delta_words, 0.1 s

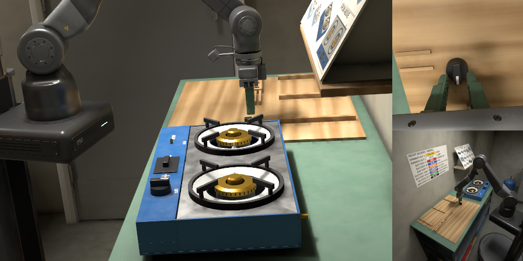R 98 535 1623, 0 100 0, 9 0 100, 26. Base. Camera 1416, -3 34 94, 100 8 0

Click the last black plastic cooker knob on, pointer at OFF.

R down 6 B500500500
